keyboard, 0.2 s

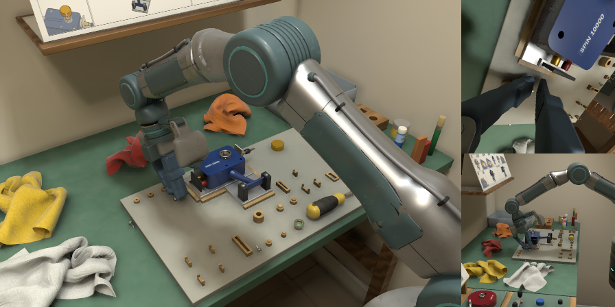R -114 658 721, 27 92 -28, 65 -38 -65, 9. Base. Camera 695, 0 60 80, 100 0 0

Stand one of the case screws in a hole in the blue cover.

> f5
